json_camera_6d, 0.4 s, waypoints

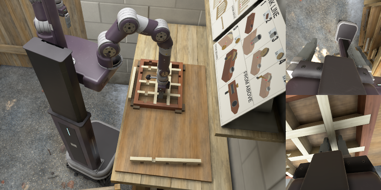R 114 -3 1616, -1 63 78, -12 77 -62, 28. L -514 -459 1635, -2 62 78, 90 36 -25, 94. Base. Camera 1302, 2 -62 -78
{"right": {"position": [0.114, -0.003, 1.616], "rotation": [0.993, 0.101, -0.065, -0.119, 0.772, -0.624], "gripper": 0.028}, "left": {"position": [-0.514, -0.459, 1.635], "rotation": [0.436, -0.700, 0.565, 0.900, 0.355, -0.254], "gripper": 0.094}, "base": [0.000, 0.000, 0.000]}

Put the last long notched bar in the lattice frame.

{"right": {"position": [0.116, -0.017, 1.595], "rotation": [0.993, 0.101, -0.065, -0.119, 0.774, -0.622], "gripper": 0.028}, "left": {"position": [-0.514, -0.459, 1.634], "rotation": [0.436, -0.701, 0.564, 0.900, 0.355, -0.255], "gripper": 0.094}, "base": [0.000, 0.000, 0.000]}
